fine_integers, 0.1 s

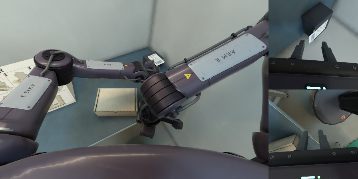R 251 -57 937, 0 0 -100, -97 25 0, 26. L 632 -130 922, 83 -28 -48, 56 32 77, 44. Base. Head 0 56. Camera 128 -5 1419, 55 0 -83, 0 -100 0
25140,-5749,93725,-19191,24861,49,2605,63229,-12965,92237,13527,16133,4469,4416,0,0,0,-16,9791

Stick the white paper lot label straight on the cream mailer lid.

25102,-5647,93734,-19203,24872,7,2605,63180,-12832,92244,13510,16124,4453,4416,335,-2522,0,-17,9791
